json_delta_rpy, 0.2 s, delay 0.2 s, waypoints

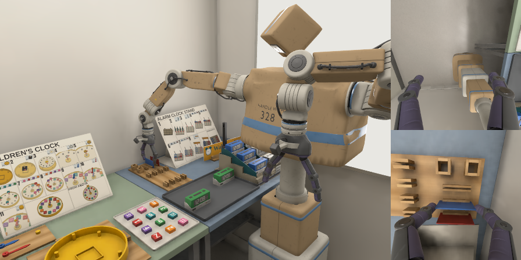R 212 -723 49, 4 0 -100, 1 -100 0, 75, tips 0 -47 146, 0 45 147. L 367 180 273, 0 0 -100, 0 -100 0, 126, tips 0 75 146, 0 -74 147. Base. Camera 1001 511 636, -65 -70 -29, -73 68 -3

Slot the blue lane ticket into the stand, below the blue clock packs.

{"right": {"position": {"x": 4.1, "y": 3.9, "z": 38.1}, "grip": 0.48, "thumb": {"thumb_x": 0.0, "thumb_y": 8.4, "thumb_z": -0.6}, "index": {"index_x": 0.0, "index_y": -12.2, "index_z": -0.9}}, "left": {"position": {"x": 0.5, "y": 0.3, "z": -0.2}, "rotation": {"roll": -0.1, "pitch": -0.1, "yaw": 0.0}}, "base": {"forward": 0.0, "left": -0.1, "turn_left": 0.0}}
